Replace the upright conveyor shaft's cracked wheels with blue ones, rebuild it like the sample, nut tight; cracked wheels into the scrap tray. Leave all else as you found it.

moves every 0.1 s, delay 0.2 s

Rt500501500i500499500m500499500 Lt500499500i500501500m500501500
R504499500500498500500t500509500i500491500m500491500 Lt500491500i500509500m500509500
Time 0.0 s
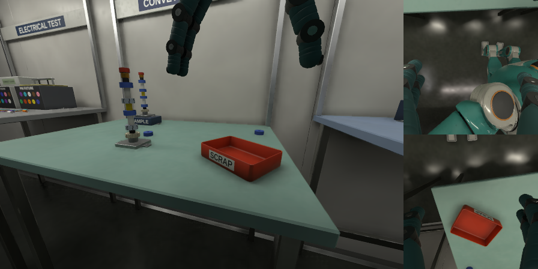C515 R507490296500600500408500539126t500425646i512574647m488574647e578443276 L439448285500600500592500461126t500575645i512426647m488426647e379419252 E523515

R510497500500495500500t500512500i500488500m500488500 Lt500488500i500512500m500512500
R519493501500491500500t500511500i500489500m500489500 Lt500489500i500511500m500511500
R529490502500486500500t500508499i500490499m500490499 Lt500491500i500511500m500511500
R536489502500483500500t500507500i500489500m500489500 Lt500493500i500511500m500511500
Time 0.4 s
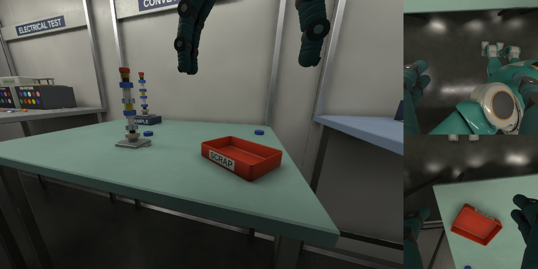C515 R510489297500600500406500534112t500435646i512564647m488564647e580443275 L439448285500600500592500461112t500565646i512436647m488436647e379419252 E523515

R537488501500482500500t500506500i500489500m500489500e528492482 Lt500494500i500511500m500511500
R537488501500481500500t500506500i500488500m500488500e527487479 Lt500494500i500511500m500511500
R537487502500481499500t500507500i500489500m500489500e525489479 Lt500494500i500511500m500511500
R537487502500482499500t500508500i500489500m500489500e524490478 Lt500493500i500511500m500511500
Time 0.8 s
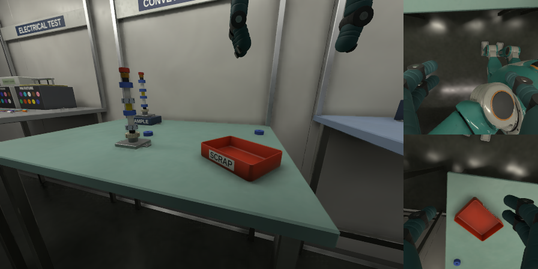C515 R525484297500600500400500509091t500443646i512551647m488551647e591443270 L439448285500600499592500461091t500557646i512448647m488448647e379419251 E523515

R537487502500482500500t500508500i500488500m500488500e522493479 Lt500492500i500511500m500511500
R537488502500482500500t500508500i500488500m500488500e520494479 Lt500491500i500512500m500512500
R537488502500482499500t500509500i500488500m500488500e519493478 Lt500491500i500512500m500512500
R537487502500481499500t500509500i500488500m500488500e517494479 Lt500491500i500511500m500511500
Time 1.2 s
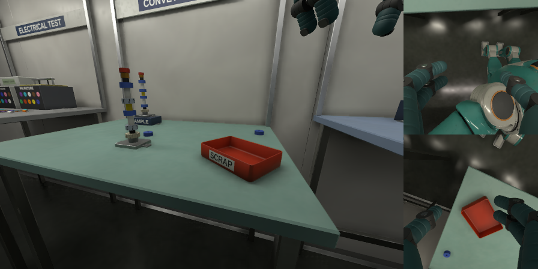C515 R541479298500600500402500481069t500452646i512538647m488538647e602439260 L439448285500600500592500461071t500549646i512461647m488461647e379419252 E523515

R536487502500481500500t500510500i500495500m500495500e515493479 Lt500491500i500506500m500506500
R536489502500482500500t500512500i500494500m500494500e513494480 Lt500489500i500504500m500504500
R537488502500482499500t500512500e512495481 Lt500488500
R535489502500483499500t500502500i500498500m500498500e509494483 Lt500494498i500507498m500507498
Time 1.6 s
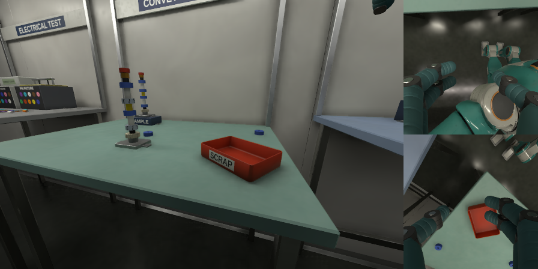C515 R557474299500600500411500455047t500463646i512527647m488527647e609436251 L439448285500600500592500461049t500538646i512472647m488472647e379420252 E523515

R530490502500485500500t500513496i500488497m500488497e507494485 Lt500481494i500517495m500517495
R522492501500488500500t500505500i500499500m500499500e505496489 Lt500498500i500499500m500499500
R514495500500492500500t500513496i500491497m500491497e503497493 Li500495501m500495501
R507497500t500500501i500505501m500505501e501497496
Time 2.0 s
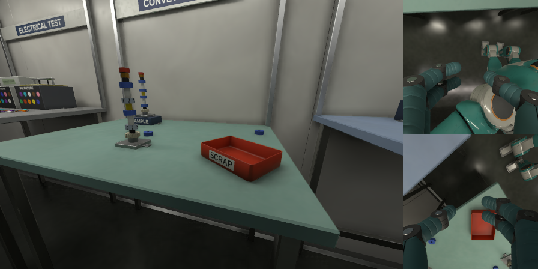C515 R572469300500600500424499435029t500474645i512520646m488520646e614434243 L439448285500600499592500461024t500523643i512482644m488482644e379420252 E523515

R503499501500499499500t500498501i500504501m500504501 Li500496501m500496501
hold
hold
hold
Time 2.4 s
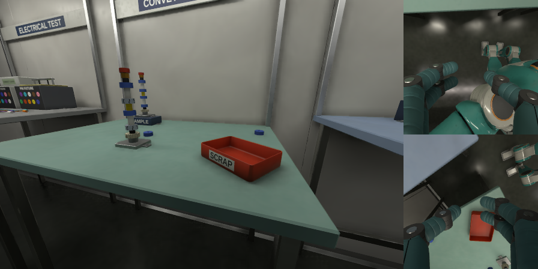C515 R575468300500600500427500431028t500477645i512522646m488522646e614433241 L439448285500600500592500461036t500527646i512474646m488474646e379420252 E523515

hold
L500500502500502499500
L500500505500504497500
L499499509500506495500e495508510
L499499512499509494500e494510512
L500500515499512492500e493514518
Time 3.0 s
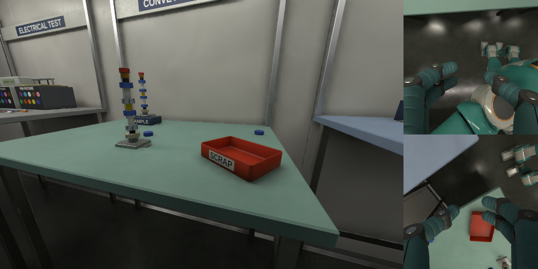C515 R575468300500600500427500431030t500476645i512523647m488523647e614433241 L439448286502600499591498458036t500527646i512474647m488474647e378421253 E523515

L501501519500515491500e492517523
L503501522501517490500e493519527
L505502525501520489500
L508503527501522489500
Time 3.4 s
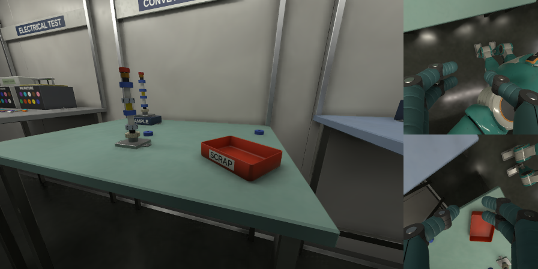C515 R575468300500600500427500431030t500476645i512523647m488523647e614433241 L440448293513599497581488443036t500527646i512474647m488474647e375426261 E523515

R500500500 L512504529501523489500e502521539
L517506530502525489500e506522543
L522507531503527489500e512521545
L528508530504528490500e519517545
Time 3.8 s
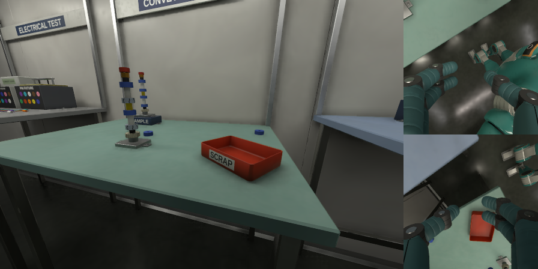C515 R574468300500600500427500431030t500476645i512523647m488523647e614433241 L444449304528596491556476421036t500527646i512474647m488474647e375435276 E523515

L534509529505529491500e524515545
L540508526507530492500e531509544
L544509523507531494500e536506542
L547509520508530496500e540502538
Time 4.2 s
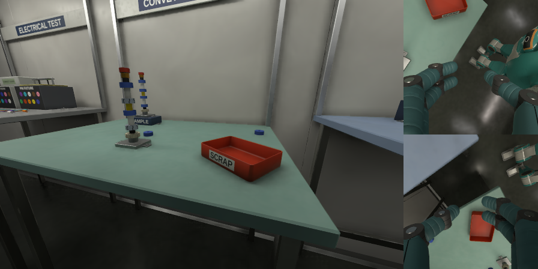C515 R574468300501600500427500431030t500476645i512523647m488523647e614433241 L456453317536591482514475404036t500527646i512474647m488474647e382444296 E523515

L550509516509529497500e544499534
L552509512509529498500e547494529
L552509510510528500500e549490524
L550510507511526502500e548488518
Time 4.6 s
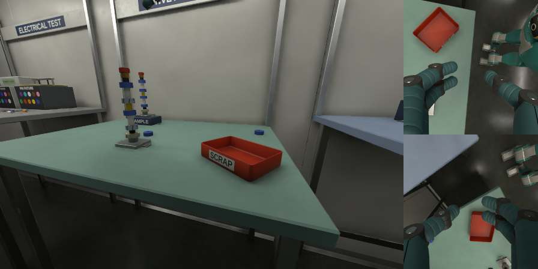C515 R575468300501600500427500431030t500476645i512523647m488523647e614433241 L477457325533591475469486406036t500527646i512474647m488474647e400445313 E523515

L548511505511524503500e548486513
L544510504511522504500e545486508
L540509502511520504500e542486504
L536508501511518505500e539487501
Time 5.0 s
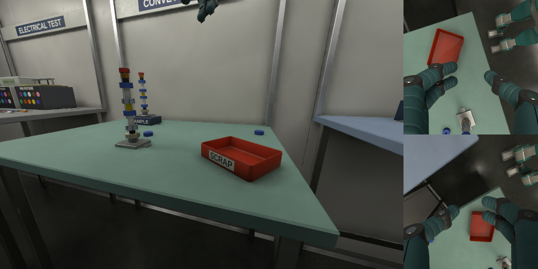C515 R574468300501600500427500431030t500476645i512523647m488523647e614433241 L498462328520595478434497425036t500527646i512474647m488474647e422440322 E523515

L530507501510516505500e534487498
L526505501509514505500e530487496
L521504501508512504500e526490496
L517503500507509504500e520493496
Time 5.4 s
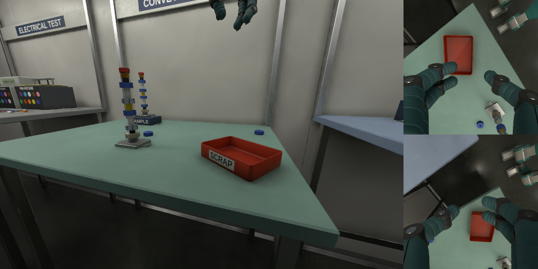C515 R574468300501600500427500431030t500476645i512523647m488523647e614433241 L514466329508599489415501447036t500527646i512474647m488474647e440434322 E523515

L512503500505507503500e515493496
L508501500503505502500
L503501500502502501500
hold
